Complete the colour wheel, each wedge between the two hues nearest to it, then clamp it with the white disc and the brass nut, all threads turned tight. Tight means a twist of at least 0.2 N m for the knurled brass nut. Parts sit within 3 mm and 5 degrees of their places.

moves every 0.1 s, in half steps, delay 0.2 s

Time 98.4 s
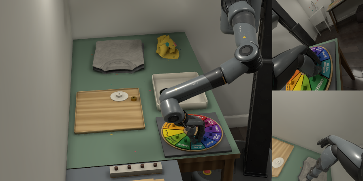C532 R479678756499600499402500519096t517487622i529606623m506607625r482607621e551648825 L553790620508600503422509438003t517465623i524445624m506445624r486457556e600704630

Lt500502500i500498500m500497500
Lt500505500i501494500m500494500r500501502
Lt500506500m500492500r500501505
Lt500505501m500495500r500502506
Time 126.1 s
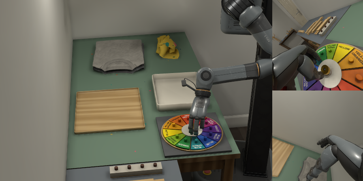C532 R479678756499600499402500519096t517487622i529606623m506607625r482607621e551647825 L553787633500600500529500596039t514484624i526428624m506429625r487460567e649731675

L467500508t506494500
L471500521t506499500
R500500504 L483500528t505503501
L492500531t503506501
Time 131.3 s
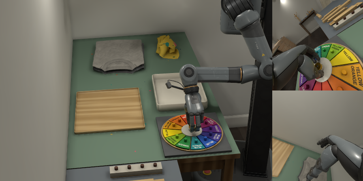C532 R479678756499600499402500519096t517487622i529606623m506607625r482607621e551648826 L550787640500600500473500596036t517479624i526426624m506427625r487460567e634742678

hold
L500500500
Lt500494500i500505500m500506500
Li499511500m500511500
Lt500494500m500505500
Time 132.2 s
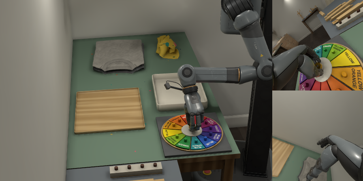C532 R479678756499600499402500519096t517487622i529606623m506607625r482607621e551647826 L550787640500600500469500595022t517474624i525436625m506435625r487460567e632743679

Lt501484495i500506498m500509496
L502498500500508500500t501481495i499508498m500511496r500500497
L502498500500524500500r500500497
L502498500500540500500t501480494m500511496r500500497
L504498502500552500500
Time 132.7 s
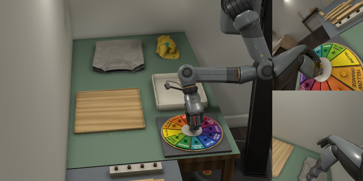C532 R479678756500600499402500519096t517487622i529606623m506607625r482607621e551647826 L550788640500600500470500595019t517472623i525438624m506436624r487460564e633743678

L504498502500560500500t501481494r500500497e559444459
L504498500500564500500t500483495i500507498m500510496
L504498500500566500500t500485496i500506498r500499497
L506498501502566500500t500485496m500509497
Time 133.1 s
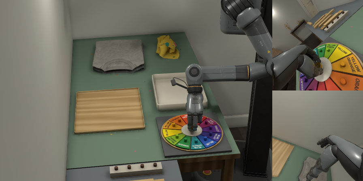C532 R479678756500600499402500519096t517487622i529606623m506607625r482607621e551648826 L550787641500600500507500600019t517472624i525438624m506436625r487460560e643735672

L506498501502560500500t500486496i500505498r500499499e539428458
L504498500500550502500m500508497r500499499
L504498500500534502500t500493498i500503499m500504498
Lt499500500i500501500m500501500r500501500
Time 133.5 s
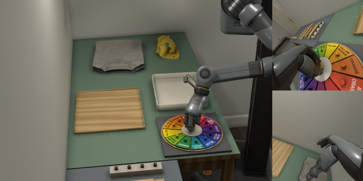C532 R479678756500600499402500519096t517487622i529606623m506607625r482607621e551648826 L550787641500600500551500586019t518472624i525437624m506435625r487459557e652721664

Lt500501500i500499500m500499500r500501501
Lt500502500i500499500m500499500
Lt500502500i500498500m500498500
L502500500t500503500i500498500m500498500
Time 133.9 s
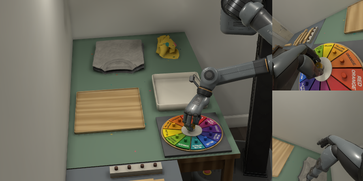C532 R479678756500600499402500519096t517487622i529606623m506607625r482607621e551648825 L551787641500600500564500577023t518474624i525435625m506434625r487459557e654716661

Lt499506500i501492500m500493499r500501503
Lt499505500i501491500r500501506
Li501494500
Lt500501500i500499500m500499500r500500505
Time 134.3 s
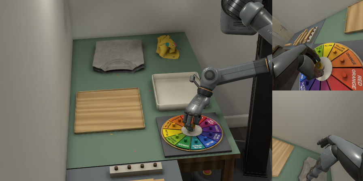C532 R479678756499600499402500519096t517487622i529606623m506607625r482607621e551648825 L551787641500600500563500577032t517478624i526430625m506429625r487460559e655716661

L500500500500490500500r500500504
L500500500500470500500e486534518
L498500500500448500500
L498500498500430498500
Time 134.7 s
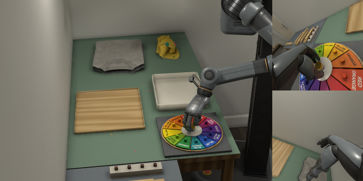C532 R479678756499600499402500519096t517487622i529606623m506607625r482607621e551648825 L551787641500600500559500581037t517480624i526427625m506427625r487460566e654716662

L496500498500420498500e440584547
L496498498498416500500
L498498498498422500500
L500500498500434498500e433556536
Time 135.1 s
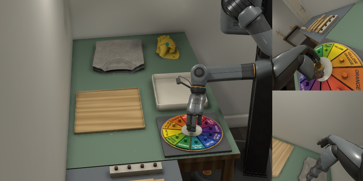C532 R479678756499600499402500519096t517487622i529606623m506607625r482607621e551647825 L551787641500600500511500599037t517480624i526427625m506427625r487460566e646731670

L500500500500456498500
hold
L500500500500494500500
hold
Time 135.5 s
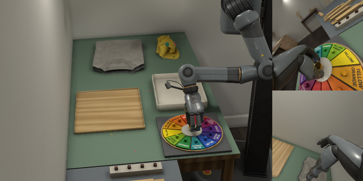C532 R479678756499600499402500519096t517487622i529606623m506607625r482607621e551648826 L550787641500600500470500595037t517480624i526427625m506427625r487460567e633743678

hold
Lt500494500i499505500m500506500
Lt500489500i499511500m500511500
Lt500491498i500504499m500504499r500500499
Lt500499500i500501500m500501500r500499500
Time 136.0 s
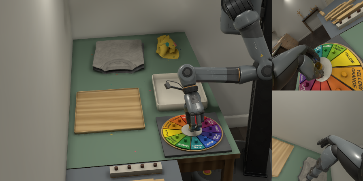C532 R479678756499600499402500519096t517487622i529606623m506607625r482607621e551648826 L550787641500600500469500595035t517479624i526428625m506428625r487460567e632744679

Lt500501500i500503500m500501500
Lt501487497i499507499m500508498r500500499
Lt502473491i499514496m500514495r500500497
Lt504466486i499515494m500516492
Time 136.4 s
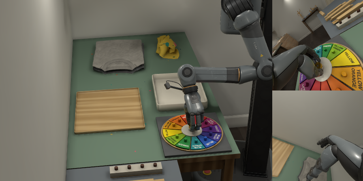C532 R479678756499600499402500519096t517487622i529606623m506607625r482607621e551648826 L550787641500600500469500595025t517474624i525433625m506433625r487459566e632744679

L502498498498510500500t503470488i499513495m500514493r500500497
L502498498500524500500t504471489i499513496m500515494r500500497
L500498498500540500500t503473490i499512496m500513495
L500500498500552500500t503475491i499511496m500512495r500500497e553456464
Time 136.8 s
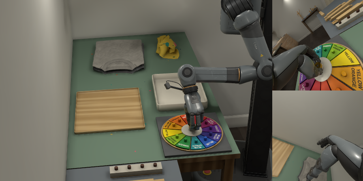C532 R479678756500600499402500519096t517487622i529606623m506607625r482607621e551648826 L550787641500600500472500596018t517471623i525438624m506436624r487459563e633743679

L502500498500560500500t502478493i499509497m500511496
L502500498500564500500t502480494i499508498m500509497r500499497
L502500500500566500500t501481494i499507498
L502500500500566500500t501482495m500508497r500499498e548426455
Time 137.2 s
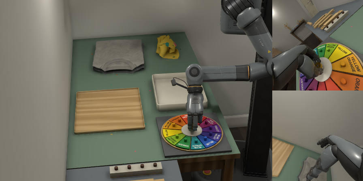C532 R479678756499600499402500519096t517487622i529606623m506607625r482607621e551648826 L550787641500600500507500600019t517472623i525437624m506436624r487459560e643735672

L502500500502560502500t501484495i500507498m500507497r500499498
L504500498502550502500r500499499
L504500500500534500500t500492498i500503499m500504499
L502500500t499500500i500501500m500500501r500501501
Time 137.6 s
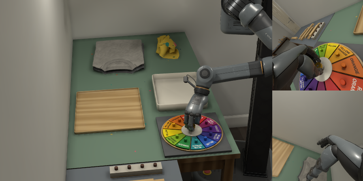C532 R479678756499600499402500519096t517487622i529606623m506607625r482607621e551647826 L551787641500600500551500586019t518472623i525437624m506436624r487458557e652721664

Lt499501500i500499500m500499500
Lt499502500i500499500m500499500
Lt499502500i500498500m500498500
Lt500502500i500498500m500497500
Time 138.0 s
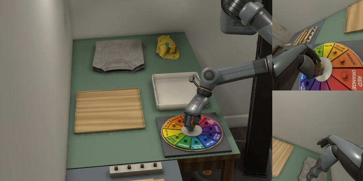C532 R479678756499600499402500519096t517487622i529606623m506607625r482607621e551647826 L551787641500600500563500577022t518474624i525436625m506435625r487458557e654716661

Lt500506500i501492500m500492500r500501504
Lt500505500r500501505
Lt499503500m500496500r500501506
Li500499500r500500505
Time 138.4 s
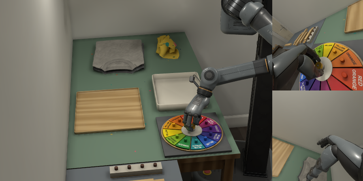C532 R479678756499600499402500519096t517487622i529606623m506607625r482607621e551647825 L551787641500600500563500577029t518476624i525432625m506431625r487459558e654716661

L500500500500490500500r500500504
L500500498500470500500e488532519
L498498498500448500500
L496498500500430500500
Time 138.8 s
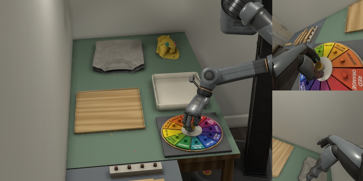C532 R479678756499600499402500519096t517487622i529606623m506607625r482607621e551647825 L551787641500600500563500578036t517480624i526427625m506427625r487460565e654717662

L496500500500420500500e442586547
L498500498498416500500
L498500496498422498500
L500500498500434498500
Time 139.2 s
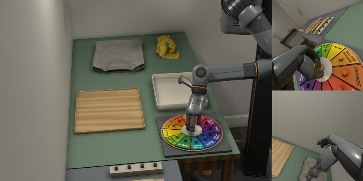C532 R479678756499600499402500519096t517487622i529606623m506607625r482607621e551647826 L551787641500600500526500597036t517480624i526427625m506427625r487460566e646731671

L500500500500456498500e453532521
hold
L500498498498496500500
hold
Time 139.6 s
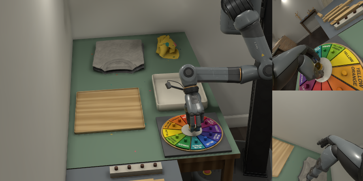C532 R479678756499600499402500519096t517487622i529606623m506607625r482607621e551648825 L550787640500600500472499596036t517480624i526427625m506427625r487460566e633743679

L500500500500500500500
Lt500494500i499506500m500506500
Lt500489500i499510500
Lt500493500i500505500m500506499
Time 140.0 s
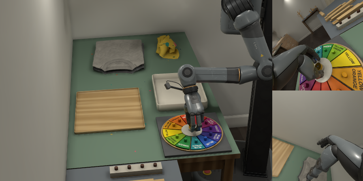C532 R479678756499600499402500519096t517487622i529606623m506607625r482607621e551648825 L551787640500600500470500595036t517480624i526427625m506427625r487460566e632743678

Lt500501500i500505500m500506500
Lt501497499i500501499m500502499
Lt502485496i499507498m500506498r500500498
Lt502477493i499509497m500509496r500500497
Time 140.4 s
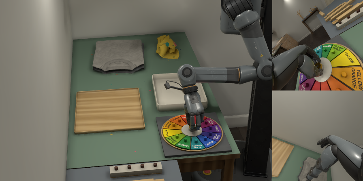C532 R479678756499600499402500519096t517487622i529606623m506607625r482607621e551648826 L550787640500600500470500595023t517475624i525435625m506434625r487460566e632744679

Lt501482495i500506498m500507497
L502500498500508500500t502480494i499507498m500508497r500500497
L502498498500524500500t502478493i499508497m500509496r500500497
L502498500500540500500t502477492i499509497
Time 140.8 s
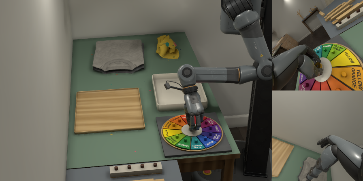C532 R479678756499600499402500519096t517487622i529606623m506607625r482607621e551648826 L550787640500600500470500595019t517472623i525437624m506435624r487460564e632744679

L502500500500552500500t502475492i499510497m500510496r500500497
L502498500500560500500e559444461
L504498500500564500500r500499497
L504500500500566500500t500478492i499509497
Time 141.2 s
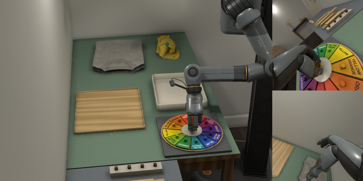C532 R479678756500600499402500519096t517487622i529606623m506607625r482607621e551648826 L550787641500600500501500600018t518471623i525438624m506435624r487460560e640738675

L504500498500566500500t499480493i499508497m500509496e550426456
L504500498502560500500t498481493r500499499
L504500498502550500500t498482494m500508497
L504498498500534502500t498491498i500504499m500504499
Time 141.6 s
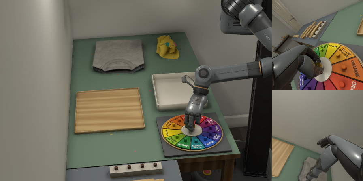C532 R479678756499600499402500519096t517487622i529606623m506607625r482607621e551647826 L550787641500600499542500591018t519471623i525438624m506436624r487459558e650724666

L504498498500516502500t499500500i500501500m500500501r500501501
L504500498500506500500t498501500i500499500m500499500
Lt498502500i500499500m500498500
Lt498502500i500498500m500498500
